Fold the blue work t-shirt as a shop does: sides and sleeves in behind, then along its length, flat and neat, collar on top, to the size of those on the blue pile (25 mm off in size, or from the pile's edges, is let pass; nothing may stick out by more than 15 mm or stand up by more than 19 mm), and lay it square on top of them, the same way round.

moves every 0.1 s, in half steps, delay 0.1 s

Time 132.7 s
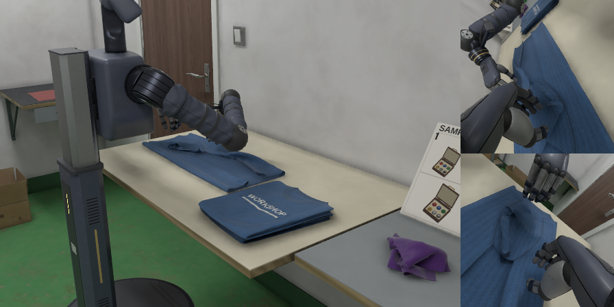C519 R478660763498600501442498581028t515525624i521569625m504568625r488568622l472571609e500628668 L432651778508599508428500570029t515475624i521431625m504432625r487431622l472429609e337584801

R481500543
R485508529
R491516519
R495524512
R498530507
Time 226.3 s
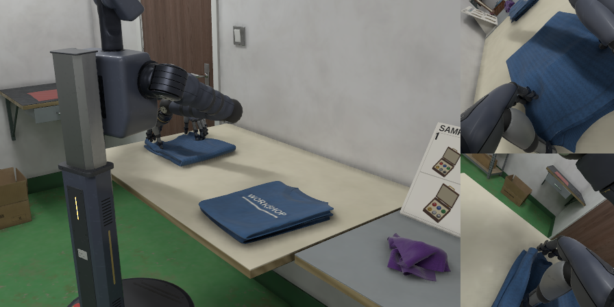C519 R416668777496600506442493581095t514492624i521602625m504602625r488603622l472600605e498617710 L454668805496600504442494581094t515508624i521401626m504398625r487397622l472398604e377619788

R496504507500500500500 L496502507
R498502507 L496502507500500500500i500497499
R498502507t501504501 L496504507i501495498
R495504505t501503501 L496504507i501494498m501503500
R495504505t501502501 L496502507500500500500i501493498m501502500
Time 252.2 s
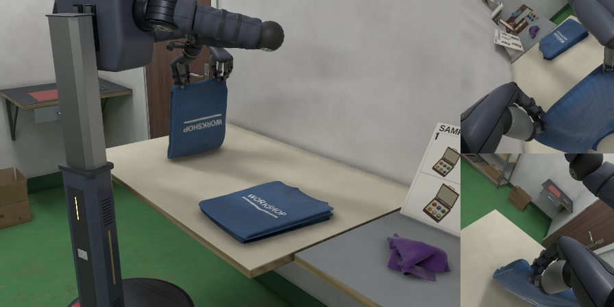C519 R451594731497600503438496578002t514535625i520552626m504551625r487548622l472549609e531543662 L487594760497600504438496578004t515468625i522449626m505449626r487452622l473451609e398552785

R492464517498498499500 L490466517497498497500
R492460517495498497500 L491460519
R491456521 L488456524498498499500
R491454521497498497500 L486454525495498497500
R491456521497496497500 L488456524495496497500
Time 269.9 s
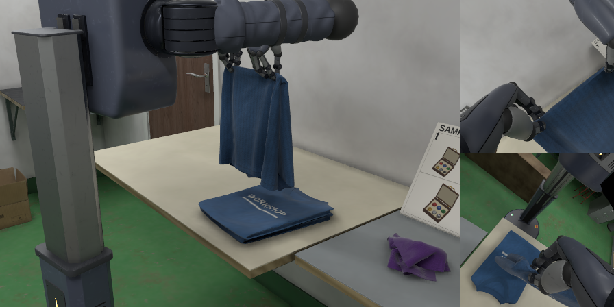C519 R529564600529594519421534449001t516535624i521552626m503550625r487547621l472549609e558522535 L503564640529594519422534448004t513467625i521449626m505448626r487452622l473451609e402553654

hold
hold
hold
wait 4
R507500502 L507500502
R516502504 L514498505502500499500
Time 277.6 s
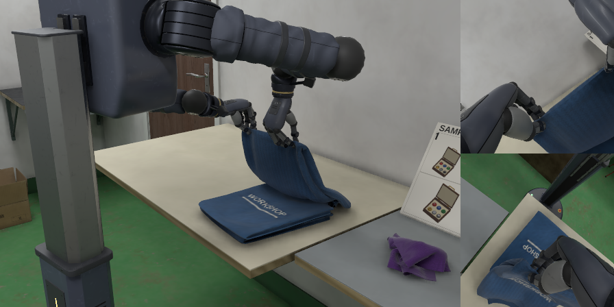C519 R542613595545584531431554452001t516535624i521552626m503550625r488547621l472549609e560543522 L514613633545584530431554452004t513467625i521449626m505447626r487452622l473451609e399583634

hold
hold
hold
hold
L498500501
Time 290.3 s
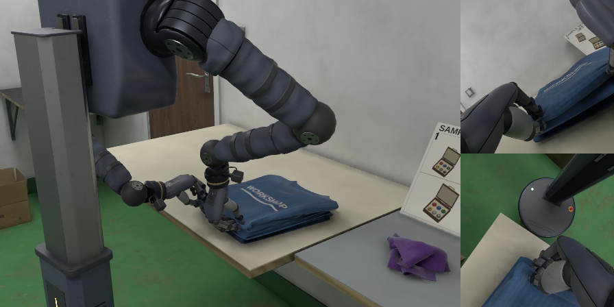C519 R503660564558573537439568460001t516535624i521552626m503551625r488548622l472549609e545575515 L477659604558573537438568461004t513467625i521448626m505447626r487451622l473450609e378596611

R502498501t499491500i500515500m501514501r499517500l499522501 Lt502507499i500485500m499487500r499479501l499483501
Rt499488500i500516500m500517500r500520501 L501502502t502510499i500484500m500489499r500485500l500482500
R500498500t500487501i500515500m500511500r501510499l501511499 L501498502t501511500i500484498m500487499r502490498l501488500
Rt500494500i500516499m500512500r501506500l502505498 Lt500509500i500490497m500493499r501495499l501493499
R499500498i501514499m500507500 L500498500t500503500i500497499m500496500
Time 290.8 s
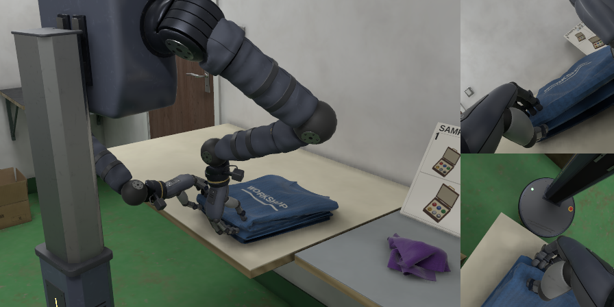C519 R503659564558573537439568460030t515523624i521568625m504569625r488569622l472570610e545575515 L477659604557573536438568461032t515477624i521430625m504431625r488432621l472430610e377595611

R498500499t500501500m500501500r500501500 L499496498t500499500i500501500
R495498497i500499501 L498496499l500499500
R492496494i500494501m500497500 L493496496
R490496492 L490496492
R484496488 L484496488
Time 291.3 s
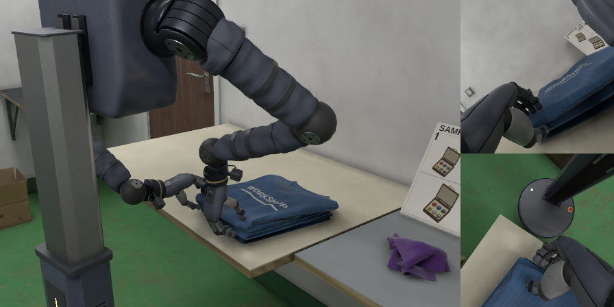C519 R502659563558573537439568460031t515524624i521571625m504570625r488570622l472572609e545576515 L476658603557573536438568461031t515476624i521430625m504430625r487430622l472428609e376595611

R479496485 L481496484
R477494485 L479496483
R480492487 L477494485
R484492488 L482492488
R488490493 L487492491
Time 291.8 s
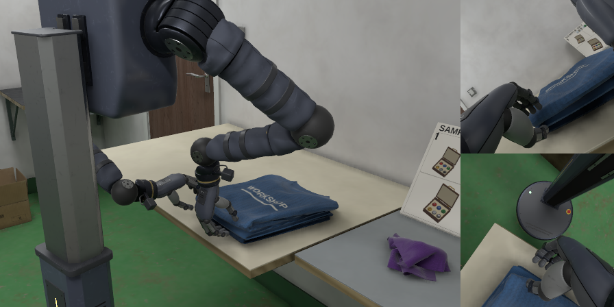C519 R496657559558573537439568460030t515524624i521570625m504570625r488570622l472572609e543577514 L471657599557573536438568461030t515476624i521430625m504430625r487430622l472428609e372594610

R495486497499500502500 L493488496499500502500
R500480500497500505500 L498480499497500505500
R502472499496500507500 L498472501496500507500
R502464499496500507500 L498466501496500507500e488486518
R504458499496500507500 L499460502496500507500
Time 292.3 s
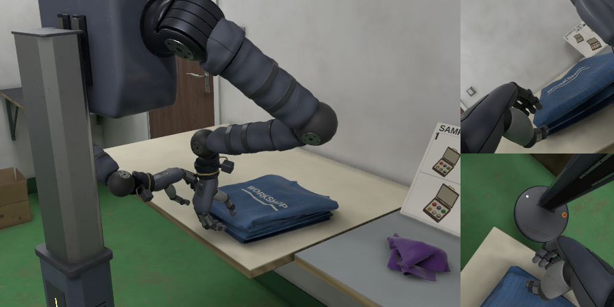C519 R496650558554577535436564458030t515524624i521570625m504570625r488570622l472572609e546574514 L469651598554577534435564459030t515476624i521430625m504430625r487430622l472428609e369591612

R504456499496500507500 L497458503496500507500
R504456499495500505500 L497458503495500505500
R504456499496500507500 L499456502495500505500
R504454501494502510500 L500456506494500510500
R509454502492504510500 L502456508493502512500
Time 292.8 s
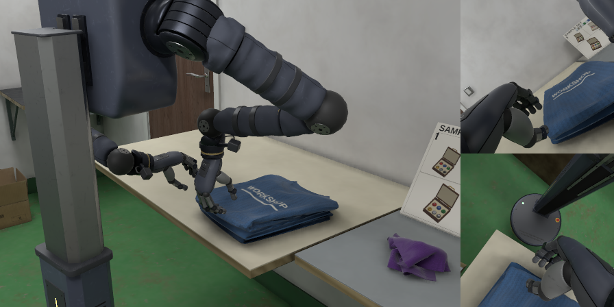C519 R496638558548582531431557456030t515524624i521570625m504570625r488570622l472572609e551568513 L468639599548583530430556456030t515476624i521430625m504430625r487430622l472428609e364587617

R511454503492504510500e522466498 L505456509493504512500
R515452502493504512500 L507456511493504512500
R518450505493504512500 L508454512494502514500e508482531
R520450505493502512500 L510452514492502515500e513482534
R524450506493502512500 L511450516491504513500e513484532
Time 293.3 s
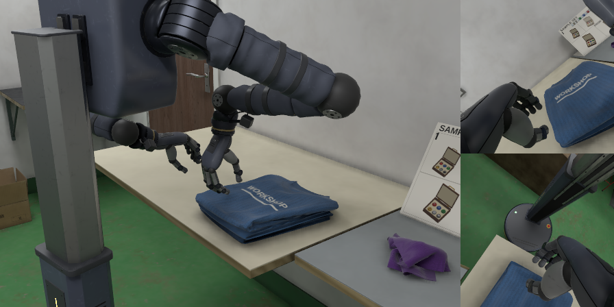C519 R500624558539589524423545455030t515524624i521570625m504570625r488570622l472572609e557558510 L470626602537590523422543454030t515476624i521430625m504430625r487430622l472428609e365582624

R527448507493504512500 L513450517493504512500e517486531
R529446509492504510500 L514448519493502512500e523484531
R531444508492504510500 L516446521491502513500
R534444509493504512500 L517446522492504515500
R536442509493504512500 L518446522494504514500
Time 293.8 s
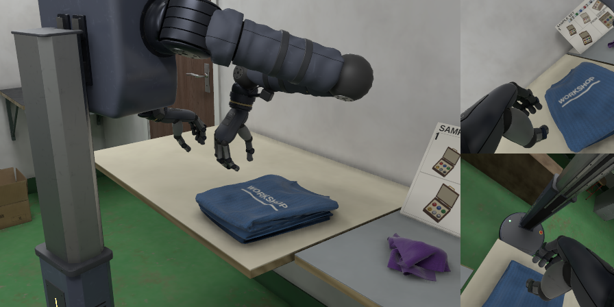C519 R508609560529594517417533455030t515524624i521570625m504570625r488570622l472572609e561548506 L473612607526595515416530454030t515476624i521430625m504430625r487430622l472428609e372577633

R538440510493504512500 L519444524494502514500
R536444509492502510500 L518446522491502513500
R522466504495502505500 L510468514494502508500
R507490502 L503490503
R498500501500500500500
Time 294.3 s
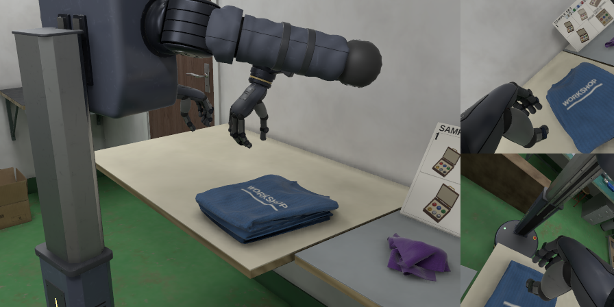C519 R515598562521597512414524455030t515524624i521570625m504570625r488570622l472572609e563542503 L477602612518598509413520455030t515476624i521430625m504430625r487430622l472428609e379574639

hold
hold
hold
hold
L502502499
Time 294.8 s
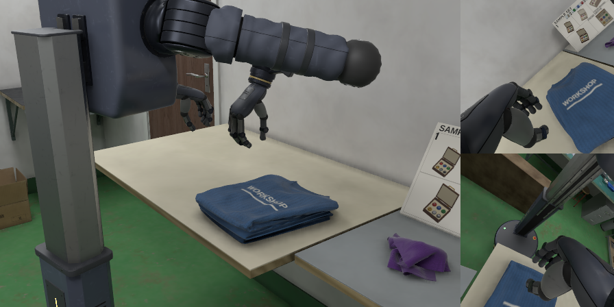C519 R515598562521597512414524455030t515524624i521570625m504570625r488570622l472572609e563542503 L477602611518598509413520455030t515476624i521430625m504430625r487430622l472428609e379574639

hold
hold
hold
R509498502501506504500 L502500506499506498500
R518498503502512508500 L506500513499512496500
R522498504503516512500 L507498517500514494500
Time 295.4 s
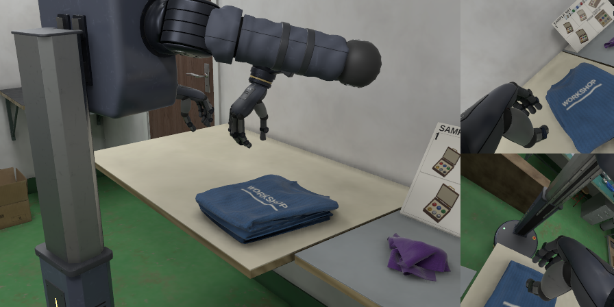C519 R516598562520597512412523458030t515524624i521570625m504570625r488570622l472572609e563542501 L477602612519598509412521457030t515476624i521430625m504430625r487430622l472428609e377572640

R524496504503518512500 L509498518500516492500
R526496505503520512500 L510500520498518492500
R529496507504522514500 L510500522498520492500
R531496506504524515500 L511500524497522490500
R533496506504524515500 L511500526497522490500e479460514
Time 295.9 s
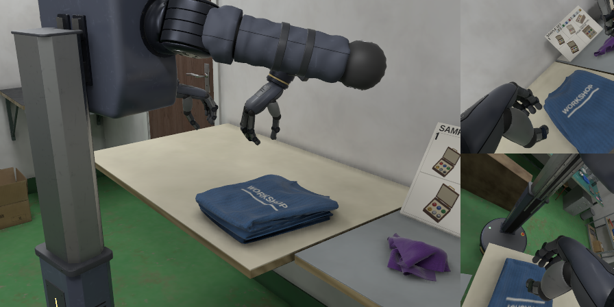C519 R523597564510599512404513476030t515524624i521570625m504570625r488570622l472572609e562542492 L480602617527596504408527473030t515476624i521430625m504430625r487430622l472428609e370563643

R535496507505526517500 L511500526499522490500e483460515
R535496505505528517500 L513500525499524490500
R535496507505528517500 L514500527497526490500
R537496506505528517500 L514500529497526488500
R537496506505528519500 L514500529497526488500
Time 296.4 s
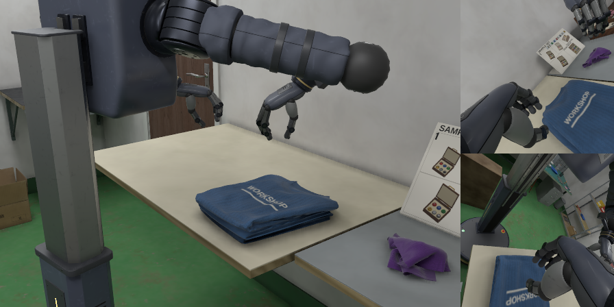C519 R532596566497599515400496502030t515524624i521570625m504570625r488570622l472572609e561541483 L484602625536593495407535494030t515476624i521430625m504430625r487430622l472428609e368552648

R535496507507528517500 L514500529497526488500
R528498505504522514500 L512498520497522490500
R519500503503514510500 L508498512498514494500
R513500503502510506500 L508498508499508496500
R511498501502510506500 L513500501496508495500
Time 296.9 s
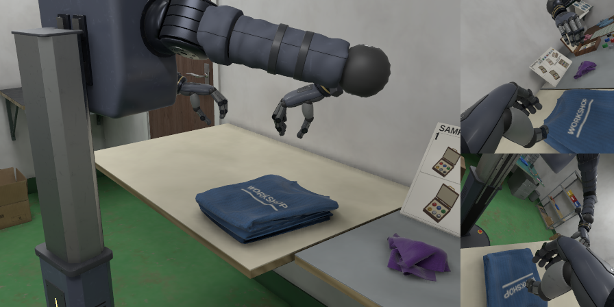C519 R539595567487597520404482522030t515524624i521570625m504570625r488570622l472572609e560542479 L488602630541590486410543511030t515476624i521430625m504430625r487430622l472428609e374538654

R513498501502510506500 L509502504498510494500
R517498502502512508500 L504500522501510496500e566406523
R526498505504520514500 L505500534501516496500e581406515
R535496507505528517500 L509500535500524492500e577434508
R537496506505530517500e495496483 L512502530500528492500e561470502
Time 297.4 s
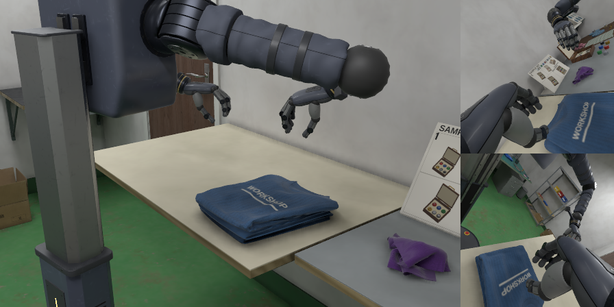C519 R544595568481595525410473535030t515524624i521570625m504570625r488570622l472572609e559542476 L490601635545587480415549521030t515476624i521430625m504430625r487430622l472428609e393517659

R536496505507530517500 L514502527498526492500e548492501
R535496505507528517500 L512502528497526490500e542508501
R533498506505526517500 L512502528497526490500e537516500
R531496506505526517500 L516500527499524490500e531524500
R530498504504526515500 L515500525499522490500e529532500
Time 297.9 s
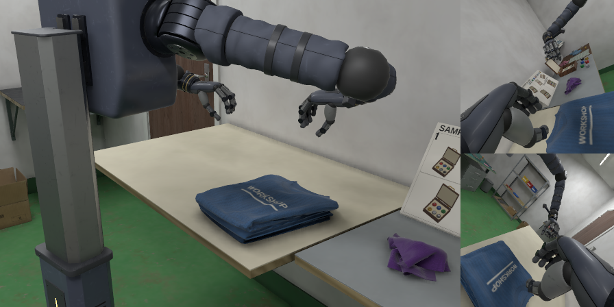C519 R554593571474590536429457556030t515524624i521570625m504570625r488570622l472572609e557542472 L494601643546582467428556541030t515476624i521430625m504430625r487430622l472428609e405520660

R528498505504524515500 L512502522498520492500e525532499
R526496505504522514500e496506495 L512500522498518492500e524534498
R524498504504520514500e496502493 L510500520498518492500e524536496
R521498502505518511500e494506493 L510500520500516492500e522534498
R519500503503516510500e494512491 L509502518500514494500e525532493
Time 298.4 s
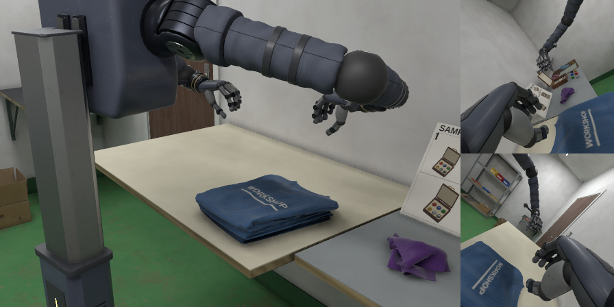C519 R561593572470584545449446567030t515524624i521570625m504570625r488570622l472572609e556544469 L497601648545578457442562552030t515476624i521430625m504430625r487430622l472428609e412529659

R517498502502514508500 L508500514499512496500e523524494
hold
hold
R498498501
hold
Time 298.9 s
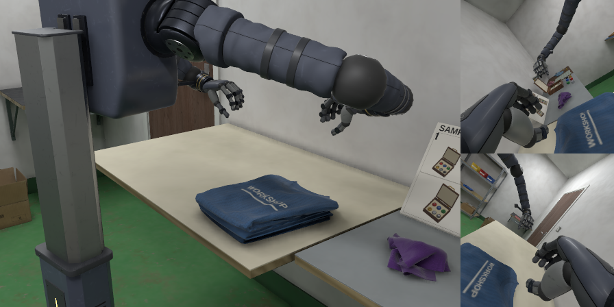C519 R564592573470582549457443570030t515524624i521570625m504570625r488570622l472572609e555545469 L499601651544577454447564556030t515476624i521430625m504430625r487430622l472428609e415532658

hold
hold
R500504500 L500504500
R500512500e500514500 L500512500e500514500
R500522500e500526500 L500522500e500526500
